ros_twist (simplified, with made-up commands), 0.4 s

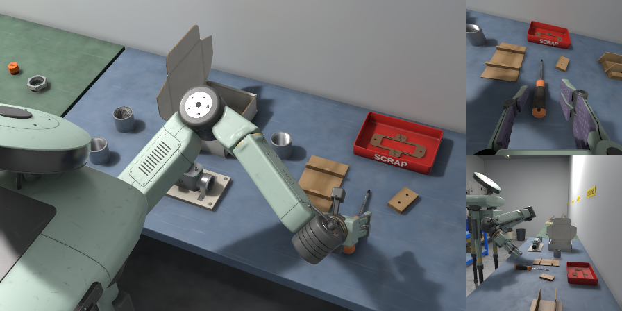R 547 -445 99, 77 -7 -64, 6 -98 17, 56. Base. Camera -342 -640 1249, 61 32 -72, 43 -90 -5

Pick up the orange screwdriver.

twist: {linear: {x: 0.044, y: 0.005, z: -0.078}, angular: {x: 0.00, y: -0.01, z: -0.06}}
gripper: {position: 0.046}
cmd_vel: {linear: {x: 0.000, y: 0.000}, angular: {z: 0.000}}
